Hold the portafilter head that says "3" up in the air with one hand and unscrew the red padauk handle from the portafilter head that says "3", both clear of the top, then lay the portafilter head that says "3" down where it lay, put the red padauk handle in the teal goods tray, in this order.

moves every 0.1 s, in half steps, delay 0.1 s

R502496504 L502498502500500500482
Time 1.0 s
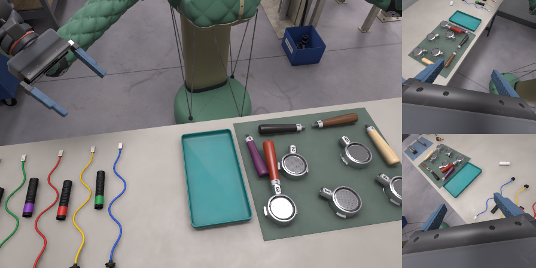C555 R438602347568565467452505412110e362657444 L613589420440566455453516587110e701644510

L493502487502498500500
L479510464504496498500
L465520439506492499500
L455526420506490499500
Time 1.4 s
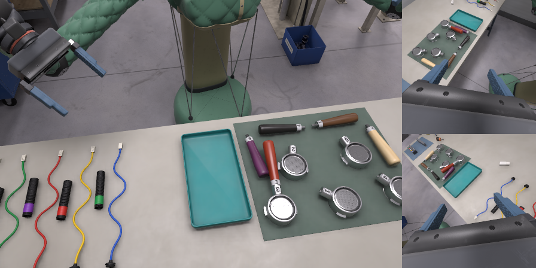C555 R438602347568565467452506412110e362657444 L610591415441568456451515586092e700644506

R500496502 L451528412508488497500
L449528411508488497500
L451530414508488497500
L451530412506488499500
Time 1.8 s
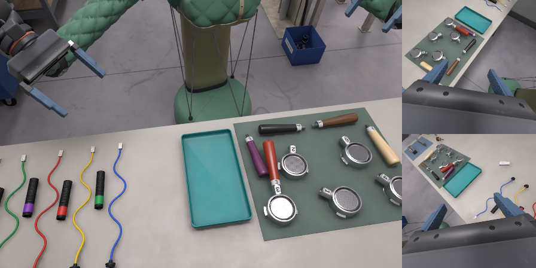C555 R438602347568565467452506412110e362656444 L600597396446572456445510583092e693644489

R504496504 L451530414506488497500e445510419
L451532414506488497500
L449534411506488497500
L451534410506486499500
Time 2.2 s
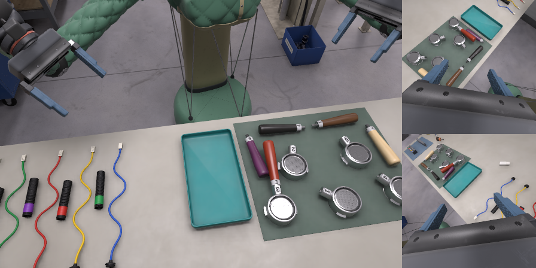C555 R438602347568565467452506412110e362656444 L589604377451575456439507579092e682645473

L451534412506486499500
R500496504 L453532414506488497500
L451536414506488497500
L451536414506486497500
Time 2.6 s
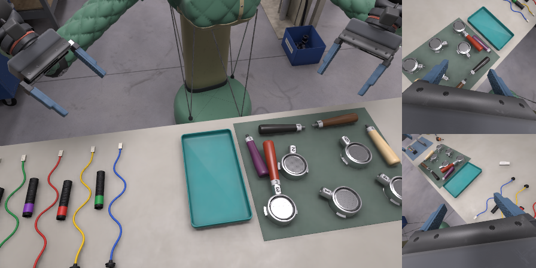C555 R438602347568565467452506412110e362656444 L579612358457579456432504573092e671644460

L453538416506486499500
L453540414506486499500
L455542416504486496500e427502444
L453544416504486496500
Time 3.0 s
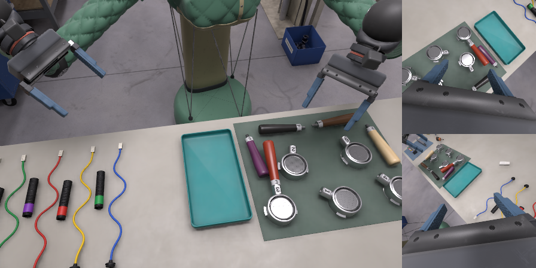C555 R438602347568565467452506412110e362656444 L568621340462582456426501567092e659642448

L453548418504486496500
L455550420504486498500
L455556420506486499500
L458560424504486496500
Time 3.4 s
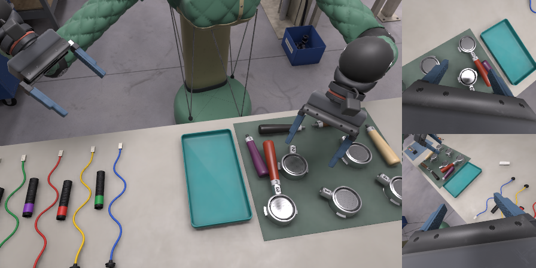C555 R438602347568565467452506412110e362656444 L558631323468584457420500560092e645642438

L463560435502490496500
L472556451502492498500
L486540471
L495518490
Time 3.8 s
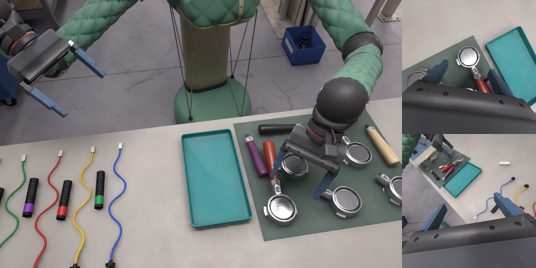C555 R438602347568565467452506412110e362656444 L551644310473586458416500554092e633641431

hold
hold
R502496502
hold
